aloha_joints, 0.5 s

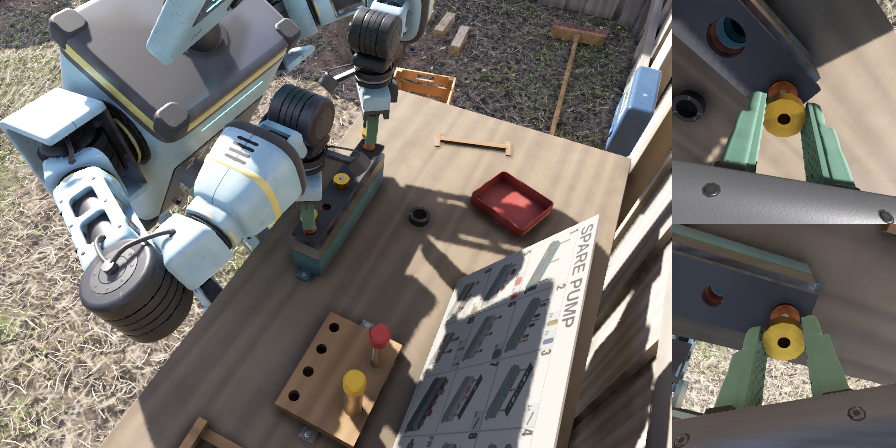R joints 129 29 -78 118 -75 101 -123, 396 -90 145, 0 0 -100, 56 -83 0, 27. L joints 144 42 -94 126 -68 90 122, 377 149 145, -1 0 -100, -62 79 1, 27. Torso joints 364. Base. Camera 735 -527 784, -35 53 -77, 84 54 -1
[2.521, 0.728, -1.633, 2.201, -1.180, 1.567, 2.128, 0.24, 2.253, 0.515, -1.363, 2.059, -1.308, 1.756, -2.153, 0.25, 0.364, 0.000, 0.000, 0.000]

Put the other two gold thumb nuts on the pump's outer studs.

[2.485, 0.737, -1.654, 2.228, -1.233, 1.536, 2.140, 0.00, 2.218, 0.521, -1.383, 2.081, -1.351, 1.735, -2.148, 0.00, 0.364, 0.000, 0.000, 0.000]
